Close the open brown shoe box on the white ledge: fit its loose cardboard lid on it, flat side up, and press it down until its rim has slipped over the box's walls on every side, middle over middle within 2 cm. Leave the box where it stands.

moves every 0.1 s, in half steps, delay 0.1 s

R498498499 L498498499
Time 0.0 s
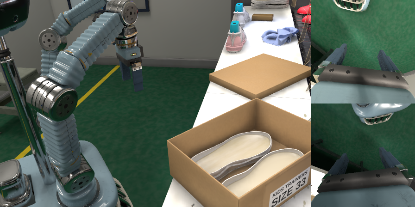C528 R474600472500600500455500589094e428579419 L451600574500600500455500589094e383581560

R504496501499498498500
R512494503496494493493
R527490509491488487500
R540488515488482482494
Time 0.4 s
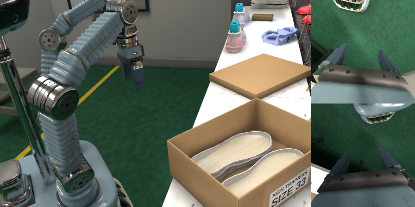C528 R476599473504600497452505587087e430579421 L451600574500600500455500589094e383581560

R549484517485478478500
R554482516484478475494
R555482519482476473500
R557482519482476473495
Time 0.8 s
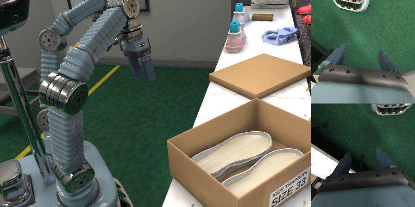C528 R486596476518598489442520579075e434579425 L451600575500600500455500589094e383580560

R555482519484476473500
R555482520484476473494
R555482520484476473500
R557480521482476473495
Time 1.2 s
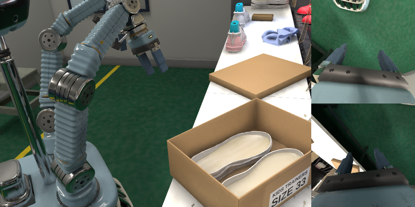C528 R497594480538591483435539565064e438579430 L451600575500600500455500589094e383580560

R557478519482476475500
R555480520484476475496
R557482521484476473500
R561484520484478473500
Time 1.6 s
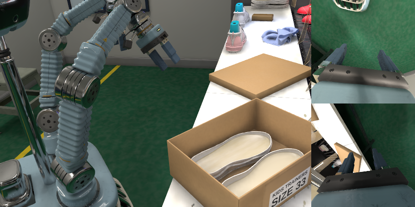C528 R510590485558579480434559547055e441579434 L451600575500600500455500589094e383580560

R572488517486480476500
R581494513487480480500
R590500511489482480500
R594502510489482480500
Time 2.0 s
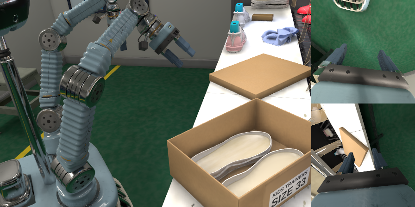C528 R525589488571568482438572532055e445580436 L451600575500600500455500589094e383580560

R596502511489482480500
R594502510489482480500
R594502510489484480500
R594502510489484480500
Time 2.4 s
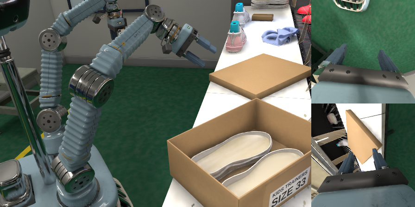C528 R545590490581557486445582518055e451583439 L451600575500600500455500589094e383580560

R594502510491484481500
R592502512491482481500
R578502510491486485500
R554500506493490488500
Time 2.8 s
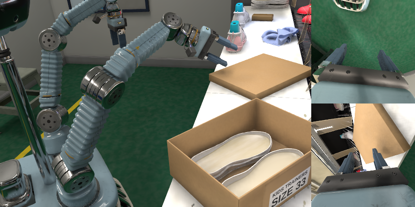C528 R563591493588547491453588506055e458586443 L451600575500600500455500589094e383580560

R531496502496494493500
R512496501499496496500
R504496501
hold
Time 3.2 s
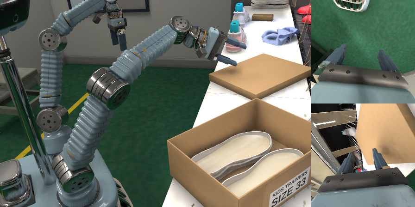C528 R567591493590544493456590503055e459587443 L451600575500600500455500589094e383580560

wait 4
R497496497
R497494497
hold
hold
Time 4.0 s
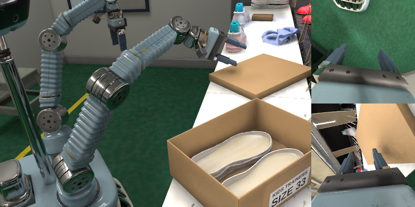C528 R567590493590544493456590503055e459587443 L451600575500600500455500589094e383580560

R498498501
R495502503
R490506506
R485512511
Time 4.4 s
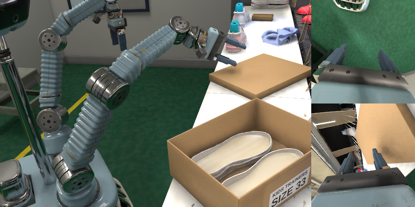C528 R566591493590544493456590503055e459587443 L451600575500600500455500589094e383580560

R481516516
R482516514
R485512511
R493510504
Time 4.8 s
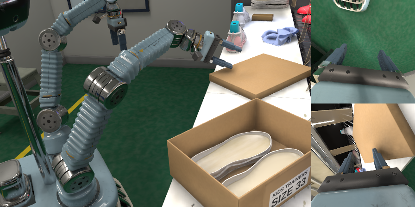C528 R563595496590544493457590504055e457586442 L451600575500600500455500589094e383580560

R495510503
R494506500
R487500503
R478498505
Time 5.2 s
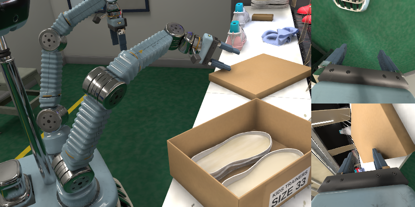C528 R562596497590544493457590504055e457586442 L451600575500600500455500589094e383580560

R473498507
R476498506
R482496506
R489490503
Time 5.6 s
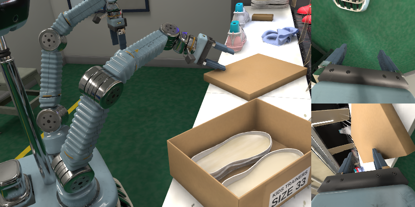C528 R557596498590544493456590503055e455584441 L451600575500600500455500589094e383580560

R492480500
R484470498500500494500
R470466494499500487500
R451474491498500477500
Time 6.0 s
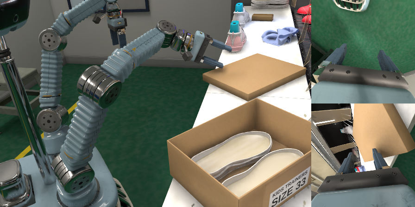C528 R555593498591542493459591503055e454584441 L451600575500600500455500589094e383580560

R433484489497500470500
R423490488498500467500
R418492489499500465500
R421492487496500466500
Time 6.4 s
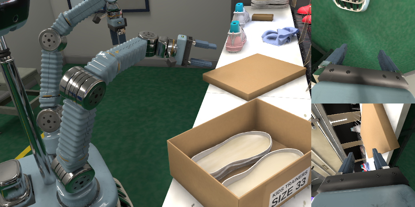C528 R540590496598519492481598502055e442580431 L451600575500600500455500589094e383580560

R424492488496500468500
R442494491498500475500
R460496494500500484500
R480496497500500492500
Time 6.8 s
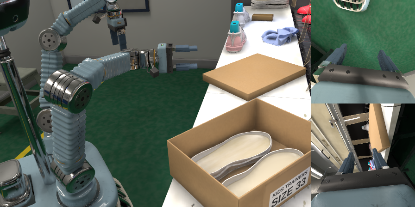C528 R528589494600501493499600500055e436579426 L451600575500600500455500589094e383581560

R490496497
hold
R498496499500502500500
hold
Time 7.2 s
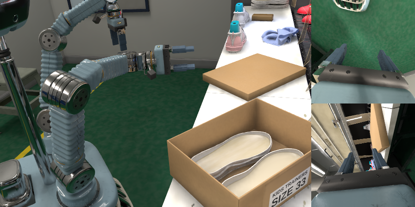C528 R527589494600500492500600500055e435579426 L451600575500600500455500589094e383580560

hold
hold
R505520497
R512542495500500500497
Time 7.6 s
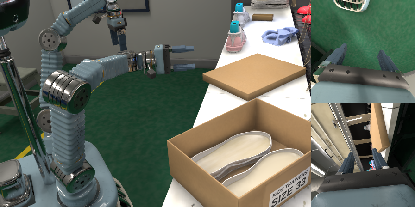C528 R527590494600500492500600500055e436579427 L451600575500600500455500589094e383580560

R518564494
R518572496500500500494
R519566497
R522550495500500500494
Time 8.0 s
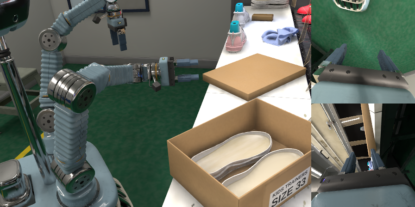C528 R531604493600500492500600500046e440580429 L451600575500600500455500589094e383580560

R526528496
R526512496500500500496
R517502498
R509498498
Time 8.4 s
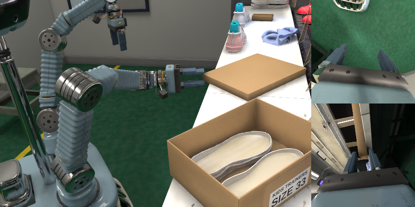C528 R536608493600500492500600500036e443580431 L451600575500600500455500589094e383580560

hold
hold
hold
R498496499500500500494
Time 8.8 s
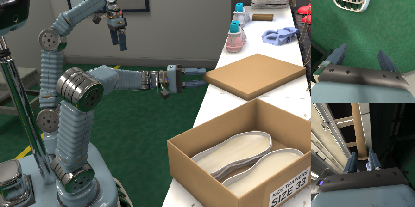C528 R537608493600500492500600500036e443580431 L451600575500600500455500589094e383580560

hold
R498496499500500500494
hold
R498496499500500500494
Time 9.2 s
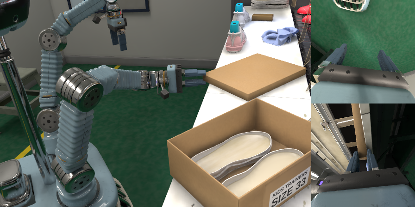C528 R537608493600500492500600500026e443580431 L451600575500600500455500589094e383580560

hold
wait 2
R496486501
R489472501
R482452506
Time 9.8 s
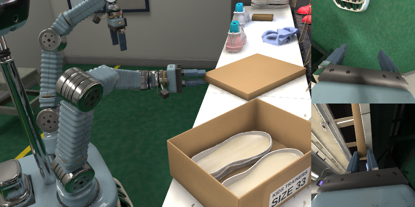C528 R536607493600500492500600500025e442580430 L451600575500600500455500589094e383580560

R478442507
R480446507
R485458502
R491476502
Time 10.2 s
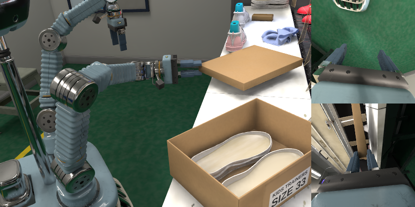C528 R533598494600501492499600500025e439580429 L451600575500600500455500589094e383580560

hold
R498496499
hold
hold
R494490490
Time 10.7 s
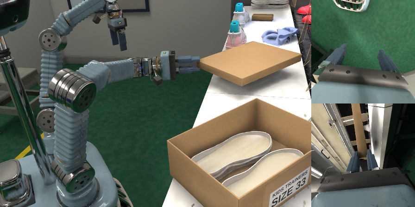C528 R532596494600500492500600500025e439579429 L451600575500600500455500589094e383580560

R487480478
R476464457
R466450439
R460438425501500498500
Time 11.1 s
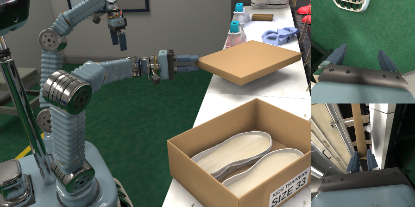C528 R529591489600500492500600500025e431579422 L451600575500600500455500589094e383580560

R457434420
R456434416e417514439
R455434412
R456440408
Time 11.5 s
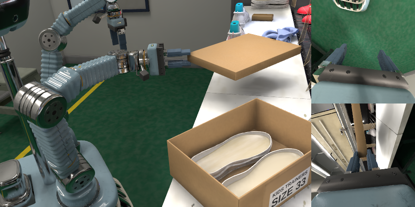C528 R522581475600500493500600500025e420581412 L451600575500600500455500589094e383581560

R457450404
R460462399
R462472393
R463484389
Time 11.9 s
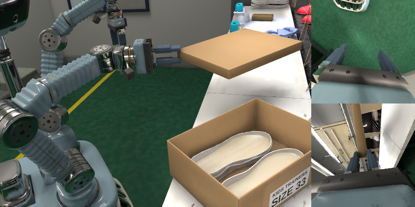C528 R513570454600500493500600500025e400589399 L451600574500600500455500589094e383581560

R461490388
R462494391
R463496389
R465498388
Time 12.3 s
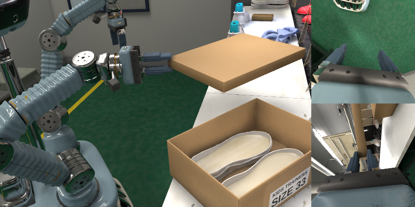C528 R505569432600500493500600500025e387600389 L451600574500600500455500589094e383581560

R467498388e463568451
R474502388
R480504387
R489508385
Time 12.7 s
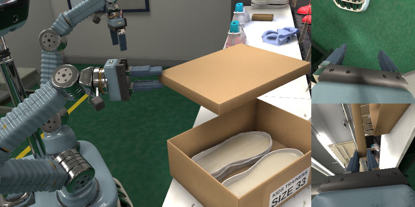C528 R500570410600500493500600500025e381613380 L451600574500600500455500589094e383581560

R494514387
R501520393
R505524402e510556463
R507526419e511550468
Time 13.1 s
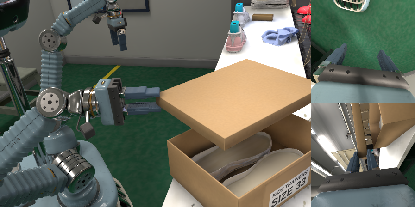C528 R499574388600500493500600500025e381624373 L451600574500600500455500589094e383581560

R506524437e506540477
R504516462e501524488
R501508480e502514494
R501502490e501506498
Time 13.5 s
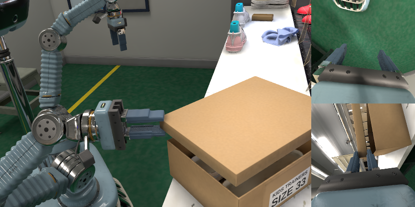C528 R501579377600500492500600500025e382630370 L451600574500600500455500589094e383581560

R499500496e501504498
Re498502499
hold
hold
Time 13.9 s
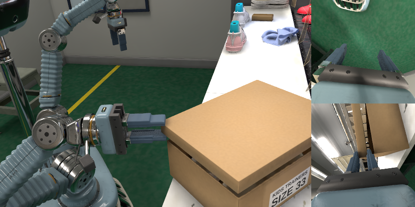C528 R501579376600500492500600500025e382631369 L451600574500600500455500589094e383581560

hold
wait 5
R506496502501498502500
R512496503500498506500
R510498503502498509500
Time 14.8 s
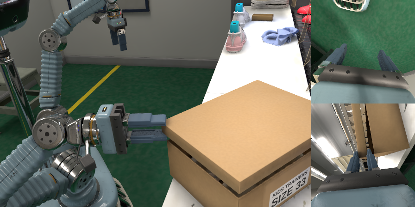C528 R502579376600502493498600501025e384630369 L451600574500600500455500589094e383581560

R504500501502500509500
R498500501502500507500
R493498502500500506500
R491498502501500504500
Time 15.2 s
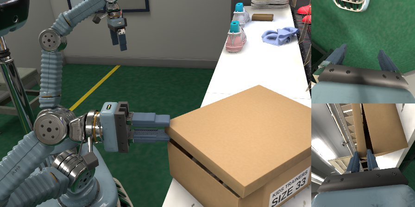C528 R503580376600507493493600502025e385628370 L451600574500600500455500589094e383581560

R494496500501500504510
R498496501501500504507
R498496501499500502500
hold
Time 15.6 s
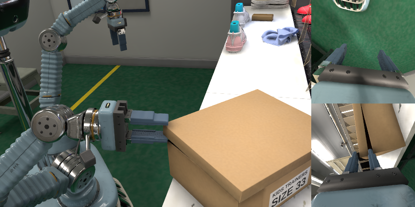C528 R502580376599511493489599502032e385627370 L451600574500600500455500589094e383581560

hold
R493496502
R489496501
R487498501
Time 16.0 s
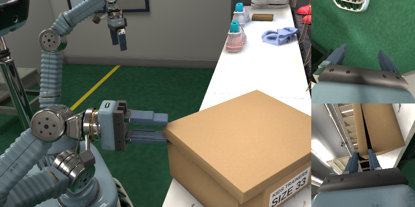C528 R501580376599511493490599502032e384627370 L451600574500600500455500589094e383581560

R489500501
R493508502
R496516501
R498526499
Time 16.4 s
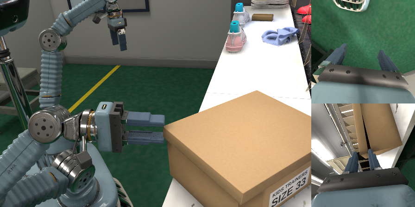C528 R500582376599511493490599502032e382629370 L451600574500600500455500589094e383581560

R498530499
R498530501
R498528501
R499518502
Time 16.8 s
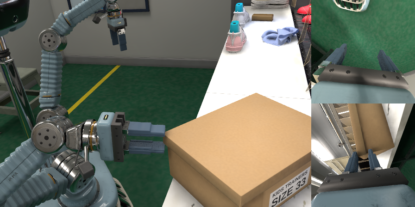C528 R500588376599510493490599502032e380632370 L451600574500600500455500589094e383581560

hold
hold
hold
R487496501
R479492503499500502506
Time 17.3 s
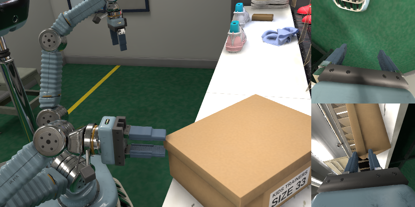C528 R499590376599511493490599502032e379633370 L451600574500600500455500589094e383581560

R475470502500502506500
R483446502501504513511
R496420501499508518500
R512412501500510523512e554400529
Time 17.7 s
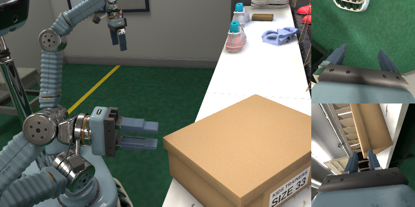C528 R496581376598518491482598503037e381624373 L451600574500600500455500589094e383581560

R541430500500510523500
R571458496502510517500
R597482494503510513500
R607492493503512511500
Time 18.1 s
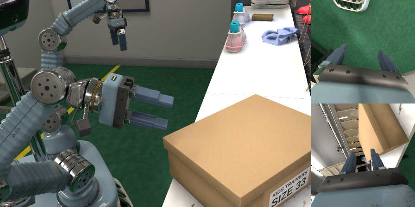C528 R508571375594532485469595506044e395607379 L451600574500600500455500589094e383580560

R612498492501512511500
R610500492501512511500
R610502492501510511500
R605500492502510509500e603458550
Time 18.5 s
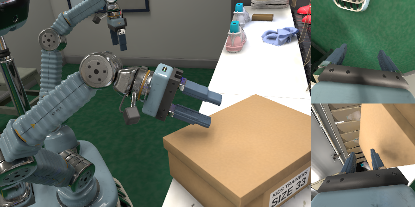C528 R530572374589540479461592510044e414595387 L451600574500600500455500589094e383580560

R589498492502508507500
R563498496501506504500
R530512495499504502500
R511528499
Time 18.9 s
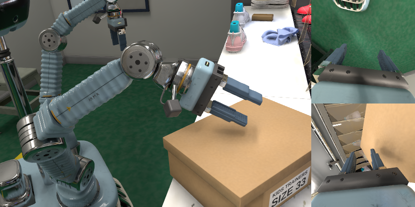C528 R544572373587544476458590512044e426591394 L451600574500600500455500589094e383581560

R499532496
R498524499
R498516501
R498510501
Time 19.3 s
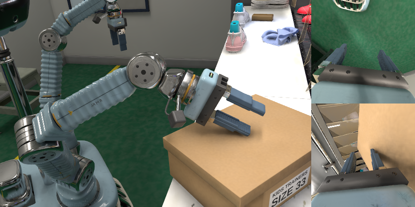C528 R545578373586544475458590512044e424592393 L451600574500600500455500589094e383581560

R498506499
hold
hold
hold
R498488501
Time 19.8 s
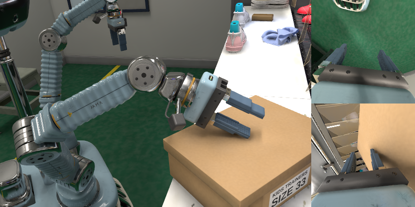C528 R545579373587543475458590512043e424592392 L451600574500600500455500589094e383581560

R493476502500500500506
R475458508
R453452515500500500512
R426452522
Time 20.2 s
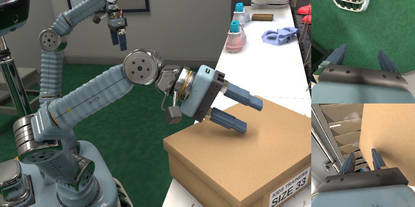C528 R540573374586544475458590512058e423591393 L451600574500600500455500589094e383581560

R406458529500500500509
R392462532e438516477
R392464534500500500509e442516478
R394466534e448514486
